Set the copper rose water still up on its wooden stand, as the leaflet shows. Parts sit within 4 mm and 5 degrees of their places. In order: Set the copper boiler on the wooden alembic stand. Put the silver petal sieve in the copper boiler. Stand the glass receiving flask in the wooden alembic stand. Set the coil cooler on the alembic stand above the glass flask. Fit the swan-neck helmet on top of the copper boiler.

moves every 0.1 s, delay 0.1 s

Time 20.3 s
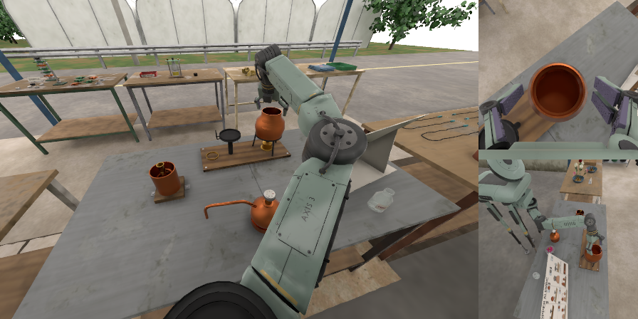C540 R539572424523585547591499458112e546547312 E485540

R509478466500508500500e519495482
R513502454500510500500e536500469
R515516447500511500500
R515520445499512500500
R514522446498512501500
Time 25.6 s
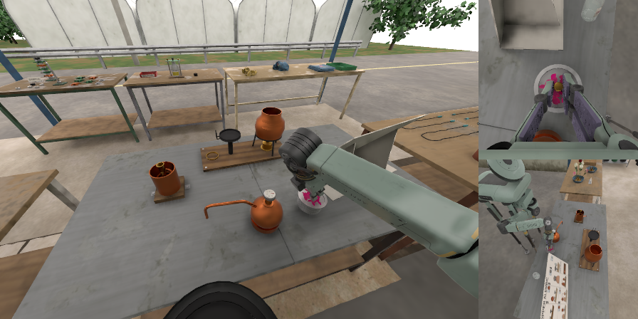C540 R562603333545587521544499410015e584556243 E485540

R498462541500492500500
R497463543501491500500
R495464543501490500500
R493465544501490500500
R491465545501490499500
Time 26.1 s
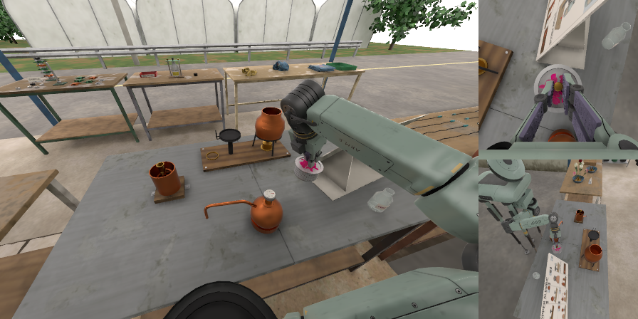C540 R561584354541587528557500418015e580548258 E485540

R489467544501490499500
R487467544501490499500e487499539
R486469545501489500500e486505543
R485470545501489500500e482500540
R485469545501489500500e476492537
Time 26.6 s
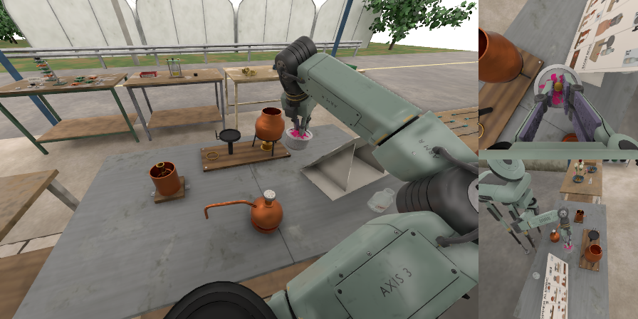C540 R554568377535587535571500429015e573545278 E485540

R484468544501489499500
R485468545501489499500
R485469544501489499500
R484471546501489500500
R483477549501490500500
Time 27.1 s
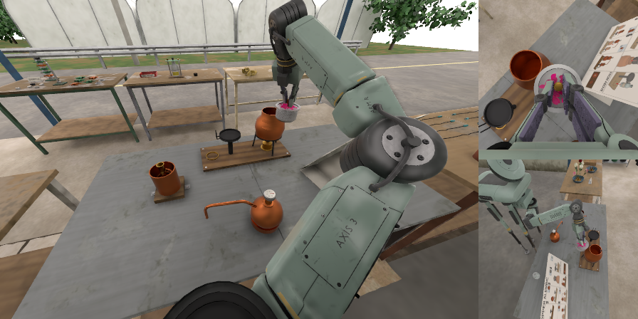C540 R546551400527587541583500445015e557539297 E485540

R483486549502491499500
R484497548502492499500
R487507539501494499500
R492516524501496499500
R498515510
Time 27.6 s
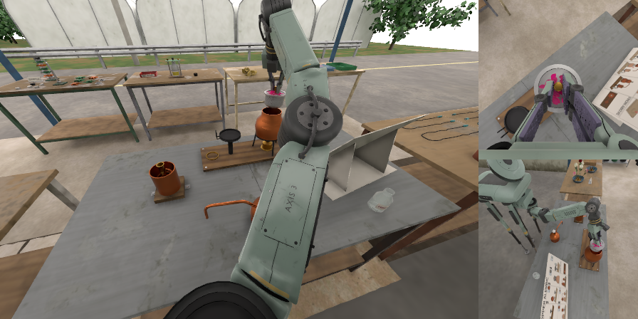C540 R539548421521587544590500456015e533538315 E485540

R501508503
hold
hold
hold
R501507499
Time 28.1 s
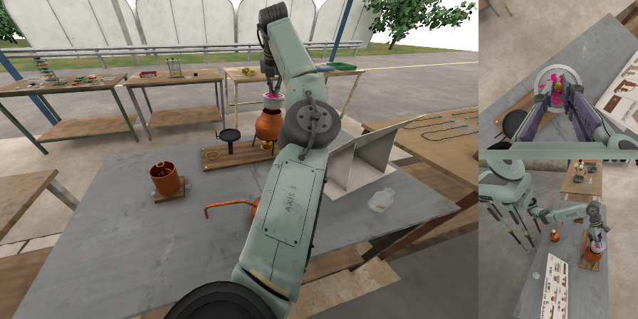C540 R538552424521586545591500458015e533540316 E485540

R500514500
R500517500
R500517500
R500519500
R500522500
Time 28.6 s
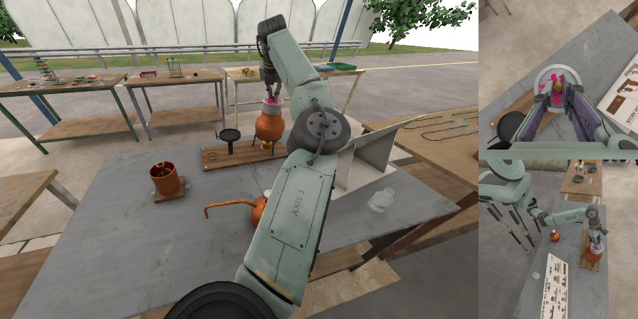C540 R538559424521586546591500458015e538543315 E485540

R500520500
R500516499
R500512500
R500508500
R500504500
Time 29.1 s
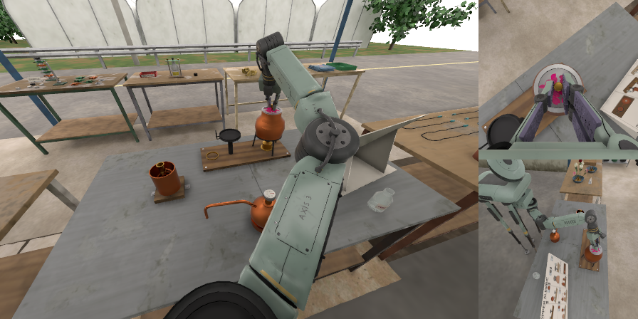C540 R538568424521586545591500458015e544548314 E485540

hold
hold
R501502500500502500540
R501502500500503500540
R501501500499504500540
R500498500499503500540
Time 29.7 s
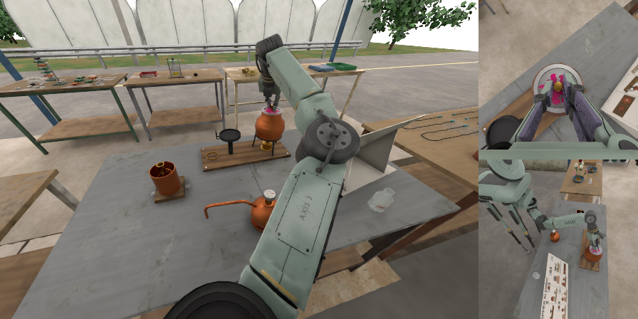C540 R538568424522586545590500456019e544548314 E485540

R500489500500502500534
R501476499
R508466491500502500500
R517465481500503500500
R528473470500505500500
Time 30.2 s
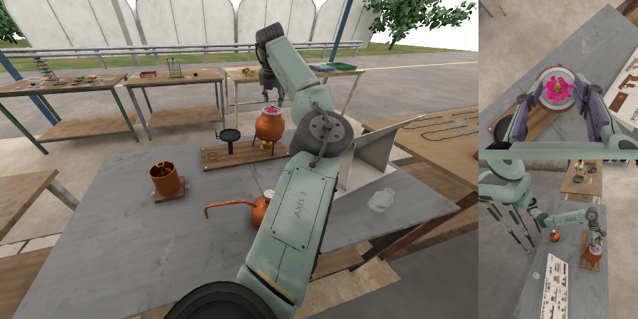C540 R539560423524587544588500453056e540544314 E485540

R536487462500506500500
R539495459500508500500
R539496458500509500500e536500466
R538496457500509500500
R538498457499510501500
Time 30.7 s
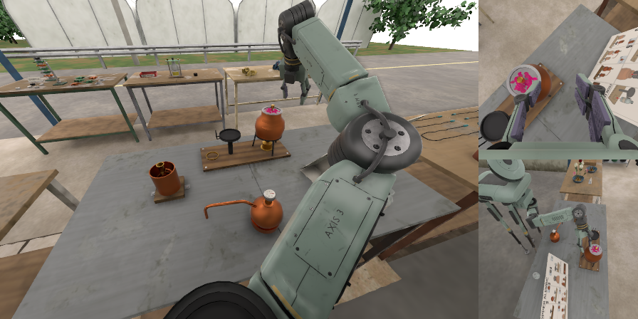C540 R557552404529586542582500443060e555540299 E485540

R539499456499512501500
R537499456499513500500e523508472
R537499456499513500500e522511473
R537500457499513501500e519507471
R537499456499513500500e516502468
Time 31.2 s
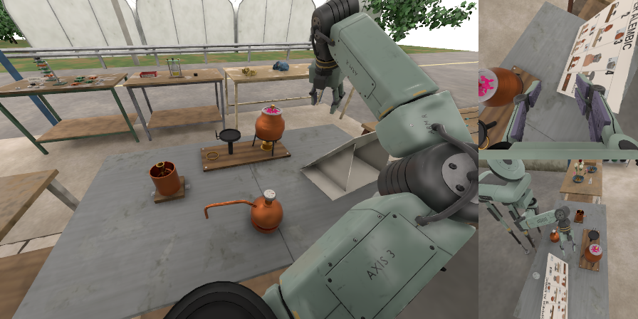C540 R576551381537586535568500427060e569542283 E485540

R537499456499513500500
R537499456499513500500
R537500457500513500500
R538503457500514500500
R538508460499514500500
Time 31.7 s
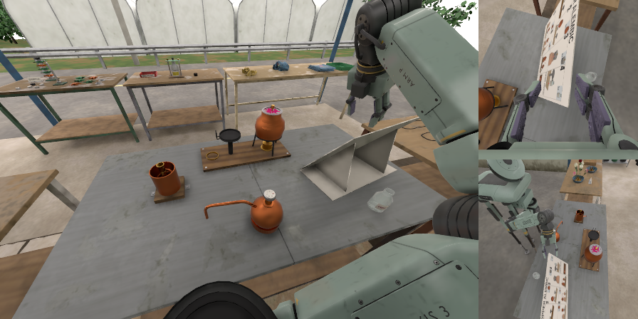C540 R595551358544586525550500413060e576543265 E485540

R541517464499515500500e507504473
R540524469500515500500e507507477
R540532474500516500500
R537538480500515500500
R532545485499513500500
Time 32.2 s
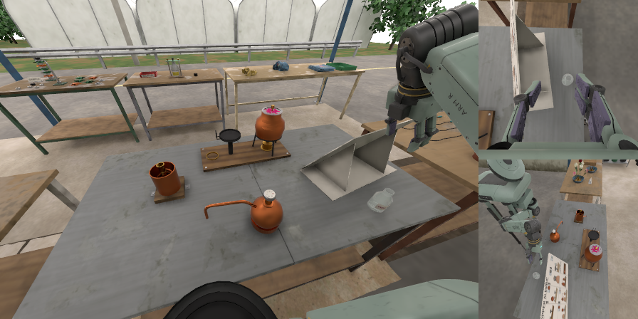C540 R614558342548587514528500404060e580547252 E485540

R526548488499510500500
R518551491500507500500
R511548495500504500500
R505540497500502500500
R502528499
